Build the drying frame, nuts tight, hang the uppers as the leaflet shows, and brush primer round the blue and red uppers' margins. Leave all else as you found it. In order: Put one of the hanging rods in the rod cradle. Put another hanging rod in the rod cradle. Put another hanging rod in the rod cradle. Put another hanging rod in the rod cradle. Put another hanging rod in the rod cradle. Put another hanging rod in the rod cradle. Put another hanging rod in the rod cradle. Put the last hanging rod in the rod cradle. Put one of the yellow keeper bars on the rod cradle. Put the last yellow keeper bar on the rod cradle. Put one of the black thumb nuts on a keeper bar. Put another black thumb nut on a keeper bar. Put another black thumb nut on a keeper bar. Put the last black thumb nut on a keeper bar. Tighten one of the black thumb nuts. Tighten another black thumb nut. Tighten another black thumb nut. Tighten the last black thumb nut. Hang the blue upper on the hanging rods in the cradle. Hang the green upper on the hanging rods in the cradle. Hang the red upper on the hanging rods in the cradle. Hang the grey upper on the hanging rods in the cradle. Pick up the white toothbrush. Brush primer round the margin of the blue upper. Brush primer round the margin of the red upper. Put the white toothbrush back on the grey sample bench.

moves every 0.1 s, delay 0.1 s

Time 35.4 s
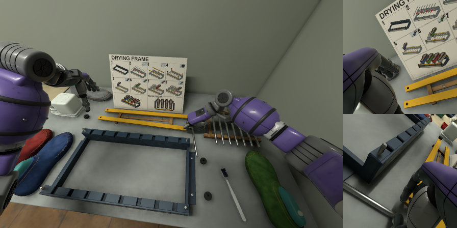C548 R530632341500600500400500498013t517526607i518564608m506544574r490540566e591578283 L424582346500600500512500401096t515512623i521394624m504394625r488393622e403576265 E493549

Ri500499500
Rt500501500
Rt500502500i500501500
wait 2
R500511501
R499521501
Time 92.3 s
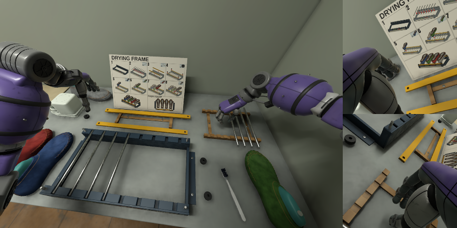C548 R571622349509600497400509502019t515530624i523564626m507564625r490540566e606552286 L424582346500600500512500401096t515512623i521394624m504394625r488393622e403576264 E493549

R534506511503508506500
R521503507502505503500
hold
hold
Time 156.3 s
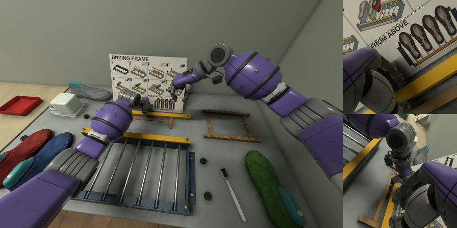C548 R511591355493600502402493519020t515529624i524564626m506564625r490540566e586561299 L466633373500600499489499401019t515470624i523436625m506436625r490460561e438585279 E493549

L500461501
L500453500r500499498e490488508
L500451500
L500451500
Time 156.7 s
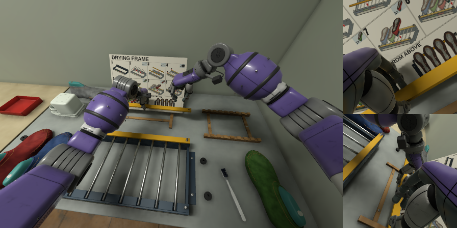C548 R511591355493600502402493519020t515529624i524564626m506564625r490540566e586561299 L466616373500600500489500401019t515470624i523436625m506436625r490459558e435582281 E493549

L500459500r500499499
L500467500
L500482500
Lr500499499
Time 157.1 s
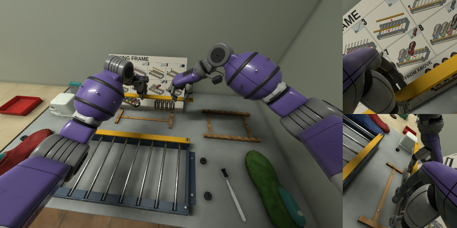C548 R511591355493600502402493519020t515529624i524564626m506564625r490540566e586561299 L466600373500600500489500401019t515470624i523436625m506436625r490458557e434577285 E493549

hold
hold
B498501499
B494505496
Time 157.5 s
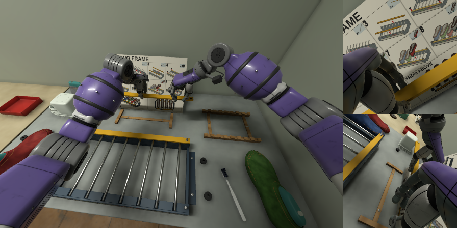C548 R511591355493600502402493519020t515529624i524564626m506564625r490540566e586561299 L466600373500600499489499401019t515470624i523436625m506436625r490457556e434576285 E493549

B487511492
B480518488
B474524484
L499498498501500500500 B470528481
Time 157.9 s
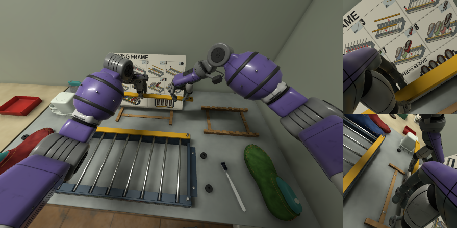C548 R511591355493600502402493519020t515529624i524564626m506564625r490540566e586561300 L466600373500600499489499401019t515470624i523436625m506436625r490457556e434576286 E493549

B466531478
B462534476
Lt500484495m500507498 B460536475
B459537474
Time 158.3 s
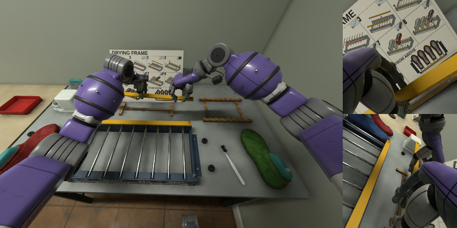C548 R511591355493600502402493519020t515529624i524564626m506564625r490540566e587561302 L466600373500600500489500401019t515470624i523436625m506436625r490457556e435576287 E493549

B459537475
B461535476
L500499500 B464532477
B467530479
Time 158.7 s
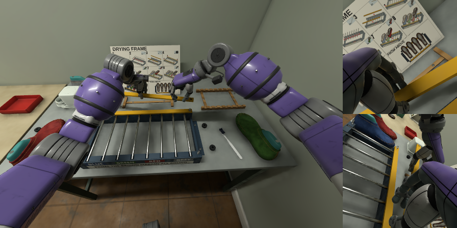C548 R511591355493600502402493519020t515529624i524564626m506564625r490540566e587561302 L467600373500600500489500401019t513469624i523436625m506435625r490457556e435576287 E493549

B472526482
B477521485
Lt502485495m500509496 B483515489
B489509494
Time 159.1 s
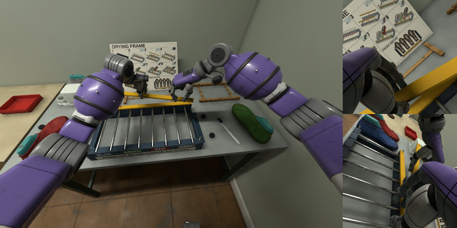C548 R511591355493600503402493519020t515529624i524564626m506564625r490540566e587561301 L467600373500600500489500401019t514469624i523436625m506435625r490457556e435576286 E493549

hold
hold
hold
hold
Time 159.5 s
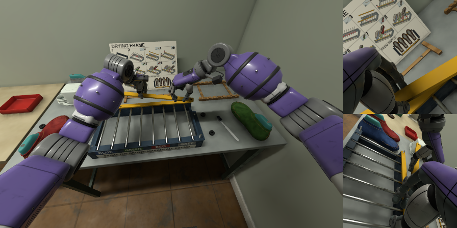C548 R511591355493600502402493519020t515529624i524564626m506564625r490540566e586561299 L466600373500600500489500401019t514470624i523436625m507435625r490457556e434576285 E493549

hold
hold
hold
R502500500 L501500498
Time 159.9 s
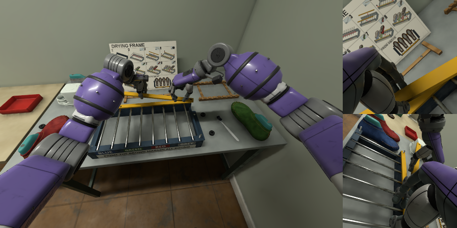C548 R511591355493600502402493519020t515529624i524564626m506564625r490540566e586561299 L466600373500600500489500401019t514470624i523436625m507435625r490457556e434576285 E493549

R513500496 L502501484500498500500
R526500492 L504503468500496500500
R537500489 L507505456500495500500
R542500487 L508506450500494500500
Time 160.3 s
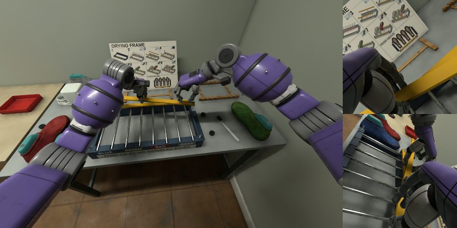C548 R518591353493600503402493519020t515529624i524564626m506564625r490540566e590561296 L468601364500600500493500400019t514470624i523436625m507435625r490457556e432581281 E493549

R545500487 L509507446499494500500
R546500487 L509507446499494500500
R547500487 L509507445499494500500
R544500487 L508507446500493500500
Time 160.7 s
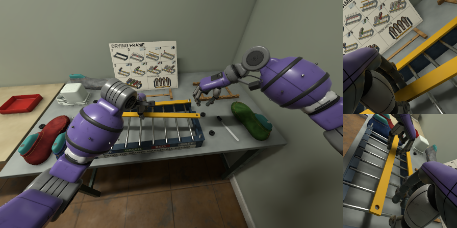C548 R538591347493600503402493519020t515529624i524564626m506564625r490540566e603559286 L471604342500600501502501400019t514470624i523436625m507435625r490457556e429591268 E493549

R538501489 L508507448499494500500
R530501491 L507508453499495500500e497512475
R516500495 L505511470499496500500
L502513485t503484495m499508497
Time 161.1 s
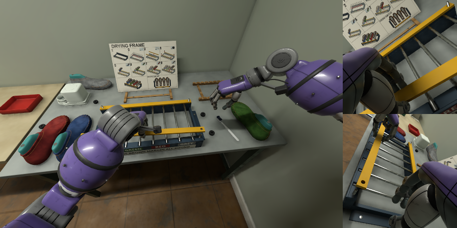C548 R552591343493600503402492519020t515529624i524564626m506564625r490540566e612555276 L474608321500600501510501401019t514470624i523436625m507436625r490457556e427598256 E493549

L500509495
L500503499
hold
hold
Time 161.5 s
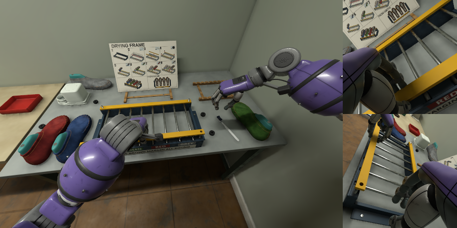C548 R553591343493600502402493519020t515529624i524564626m506564625r490540566e613554275 L474611319500600500511500401019t515470624i523436625m506436625r490457556e427599252 E493549

L500502500
L500504500500501500500
L500506500t501484495i500507498
L501505500500501499500
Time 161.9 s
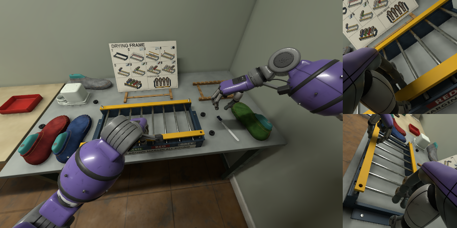C548 R553591343493600502402493519020t515529624i524564626m506564625r490540566e613554275 L474612319500600500511500401019t515470624i523436625m506436625r490457556e426600251 E493549

hold
L500500500
hold
hold
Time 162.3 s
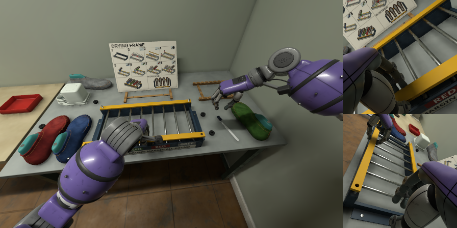C548 R553591343493600502402493519020t515529624i524564626m506564625r490540566e613554275 L475613319501600500510500400019t515470624i524436625m506436625r490457556e426600250 E493549

L500501500501499501500
L499503500
L500505500501499500500
L500505500
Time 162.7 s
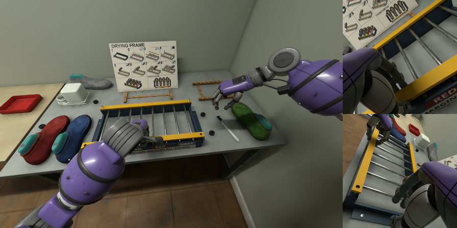C548 R553591343493600502402493519020t515529624i524564626m506564625r490540566e613554275 L474614319500600501511501401019t515470624i524436625m506436625r490457556e426600250 E493549

L500506500
L499507500
L500510500
L500511500
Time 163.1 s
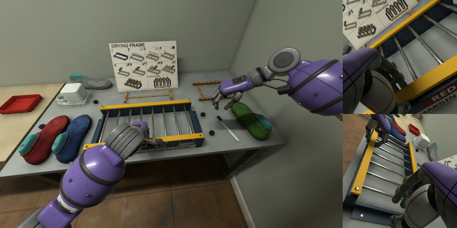C548 R553591343493600502402493519020t515529624i524564626m506564625r490540566e613554275 L474618319501600501511501401019t515470624i524436625m506436625r490457556e426601248 E493549

L500507499
hold
hold
Rt500497500i499503500m500503500 L500500500t500488497i499506499m500506498
Rt500492500i499509500m500509500 Lt500496499i500502499m500502499
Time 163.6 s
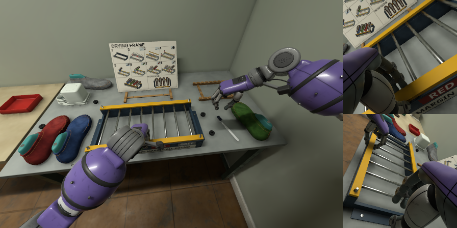C548 R553591343493600502402493519020t515529624i524564626m506564625r490540566e613554275 L474620319501600501511501401019t515470624i524436625m506436625r490457556e425601246 E493549

Rt500490500i500511500m500511500 Lt500501500i500499500m500499500
Rm500508500 Lt500501500i500499500m500499500
Lt500502500i500498500m500498500
Lt500502500i500498500m500498500
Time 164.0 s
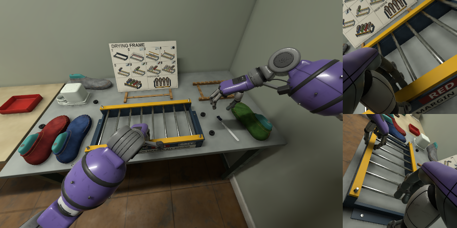C548 R553591343493600502402493519040t515519624i524575626m506575625r490540566e613554275 L474620319501600501511501401022t515472624i524434625m506434625r490457556e425601246 E493549

Lt500505500i500496500m500496500r500501502
Lr500501505
Lm500497500r500501505
Li500499500r500501506
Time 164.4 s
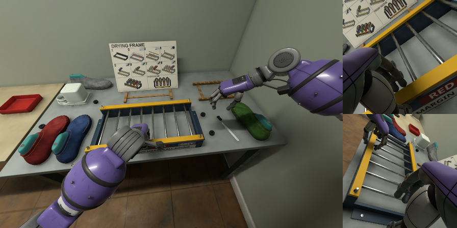C548 R553591343493600502402493519042t515519624i524576626m506575625r490540566e613554275 L474620319501600501511501401031t515476624i524430625m506430625r490458559e425601246 E493549

Lr500501505
Lr500501504
R500502501 L500498500
R498511509500503499500e496502504 L500487501
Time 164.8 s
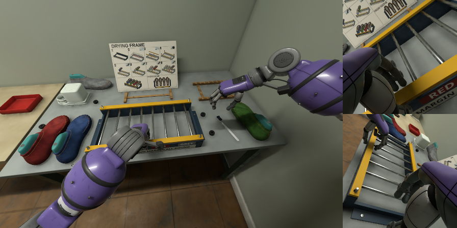C548 R553591343493600502402493519042t515519624i524576626m506575625r490540566e613554275 L474620319501600501511501401032t515477624i524430625m506429625r490459565e425601246 E493549

R496522518499507499500e491507509 L499474503501500500500r500500501
R495530526499510499500 L495468513503500500500
R494536530499511498500 L490468523505500501500
R493537532499512498500 L486469532508500502500
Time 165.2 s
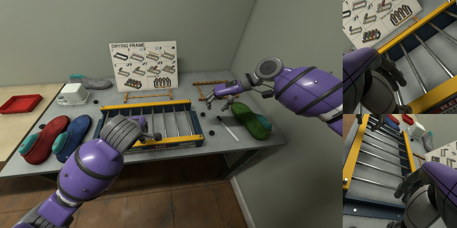C548 R551602351495600501405495530042t515519624i524576626m506575625r490540566e609558279 L473610323500600505511504401032t515477624i524430625m506429625r490459566e426599251 E493549

R493538532500513498500 L483472537509499502500e492486522
R493539532500513498500 L481473540510499501500
R494538532500512498500 L482474540510500501500
R495532527500510498500 L485478534509500501500
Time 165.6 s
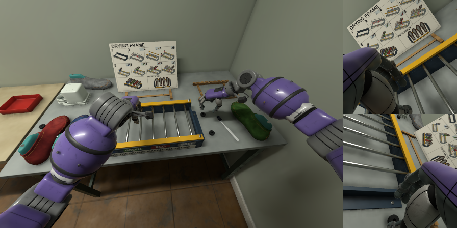C548 R549618365498600500412498547042t515519624i524576626m506575625r490540566e599565286 L466597339498598518512518402032t515477624i524430625m506429625r490459566e423594260 E493549

R496525521500508498500 L488483526507500501500
R497514512500505499500 L493490515
hold
hold
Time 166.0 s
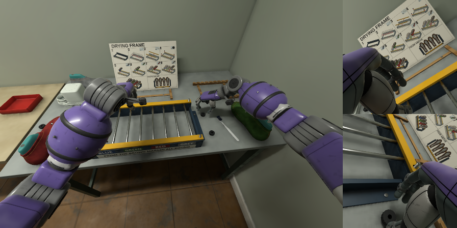C548 R547627372500600499417500555042t515519624i524576626m506575625r490540566e590569292 L461591349497597525512525404032t515477624i524430625m506429625r490459566e422590265 E493549

L500500499
R500502500 L500500500
R500511500
R501520500500500499500
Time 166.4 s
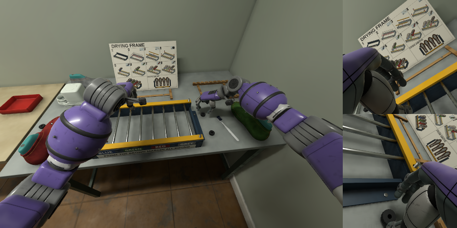C548 R547628372500600500417500555042t515519624i524576626m506575625r490540566e590569292 L461591349497597525512525404032t515477624i524430625m506429625r490459566e422590265 E493549

R501521500
R500515500
R500509500
R500503500
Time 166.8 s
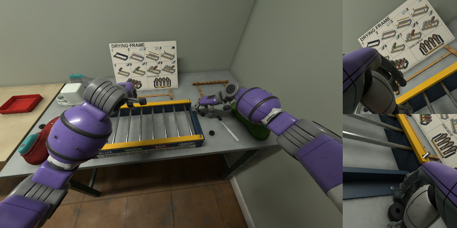C548 R548635372500600500417501555042t515519624i524576626m506575625r490540566e587572292 L461591349497597525512525404032t515477624i524430625m506429625r490459566e422590265 E493549

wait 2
Rt500504500i500496500m500497500
Rt500506500i500494500m500495500
Ri500494500
Rt500504500i500494500m500495500
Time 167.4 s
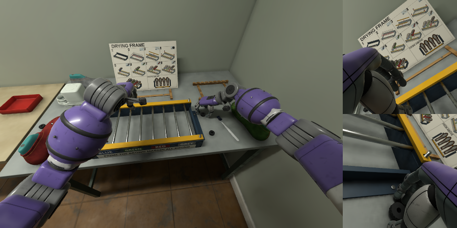C548 R547636372501600500417501555036t515522624i524572626m506573625r490540566e586572292 L461591349497597525512525404032t515477624i524430625m506429625r490459566e422590265 E493549

Rt500504500i500494500m500495500
Ri500494500m500495500
Rt500504500i500494500m500495500
Rt500504500i500494500m500495500
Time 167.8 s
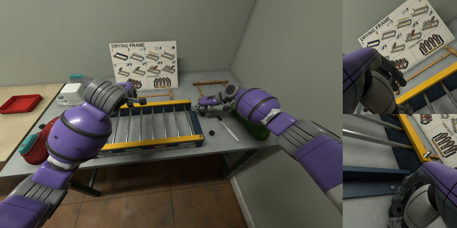C548 R548636372501600500417501555024t515526624i524565626m506567625r490540566e586572292 L461591349497597525512525404032t515477624i524430625m506429625r490459566e422590265 E493549

Rt500499500i500499500m500495500
Rt501504499i499497499m500499499
Rt501512497i499495498m500497498r500500498
Rt502518495i498492497m500496497r500500497
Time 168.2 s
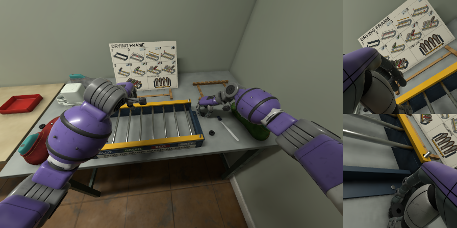C548 R547635372500600500417501555022t515526625i524562626m506563626r490540566e586572292 L461591349497597525512525404032t515477624i524430625m506429625r490459566e422590265 E493549

Rm500494498
Ri498491498m500493498r500500497
R500498500r500500497
R499487501i499490497
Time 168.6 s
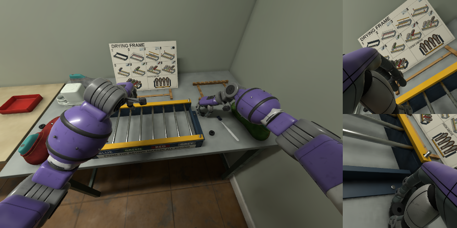C548 R548636372501600500417501555019t515529624i524562626m506564625r490540563e586572292 L461591349497597525512525404032t515477624i524430625m506429625r490459566e422590265 E493549

R498474502r500500497
R493466504500499500500e507485505
R486462508i498492497r500501497
R480460511500498500500
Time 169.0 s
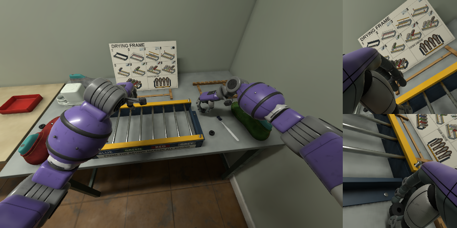C548 R546626373500600500416500555019t515529624i524561626m506564625r490540559e589568293 L461591349497597525512525404032t515477624i524430625m506429625r490459566e422590265 E493549

R475462514500498500500
R469470517500497500500r500501499
R466480519500497500500
R471496517500497500500
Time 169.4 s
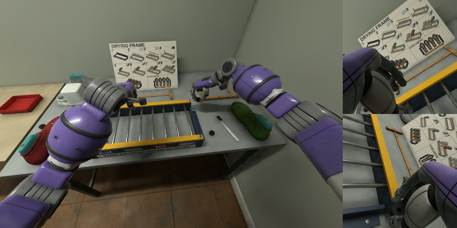C548 R536611379500600500414500552019t515529624i524562626m506564625r490541557e583562300 L461591349497597525512525404032t515477624i524430625m506429625r490459566e422590265 E493549

R480508511500498500500r499501499
R490508505t502516495i499491497m499492496
R497502502t502517495
Rm500492497
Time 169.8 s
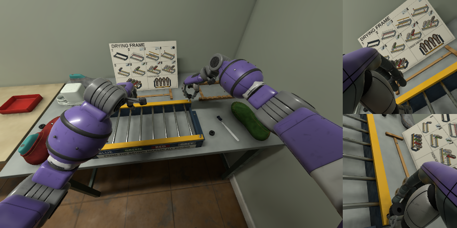C548 R527611384500600500413501549019t515529624i524562626m506564625r489543556e572561305 L461591349497597525512525404032t515477624i524430625m506429625r490459566e422590265 E493549

Ri498491497
R500501500
R500504500500500501500
R500508500499500502500t502514496i498492497m499493497
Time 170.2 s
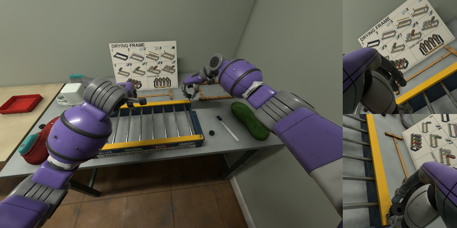C548 R526611384500600500413500549019t515529624i524562625m506564625r489543556e572561305 L461591349497597525512525404032t515477624i524430625m506429625r490459566e422590265 E493549

R500509500t502512497i499493498m499495498
R500509500
R500508500m500495498
R500508500
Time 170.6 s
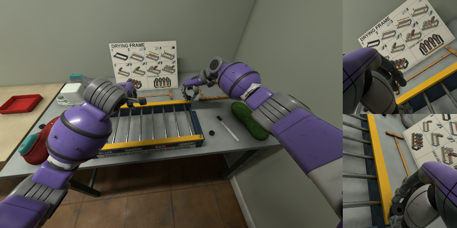C548 R526615384499600499413499549019t515529624i524562625m505564625r489543556e570562305 L461591349497597525512525404032t515477624i524430625m506429625r490459566e422590265 E493549

R500505500
R500502500500503499500
R500503500499518499500t502514496i498493498m500494498
R500502500499534499500t502516496i498492498m500493498
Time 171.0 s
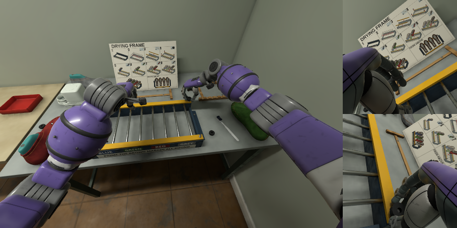C548 R526617384499600499414500551019t515528624i525561625m506563625r489543556e570562305 L461591349497597525512526404032t515477624i524430625m506429625r490459566e422590265 E493549

R500502500500542500500t502518495i498491497m500493497
R500502499500544500500t503517495
R500502499500544500500
R500502500499548499500m500492497
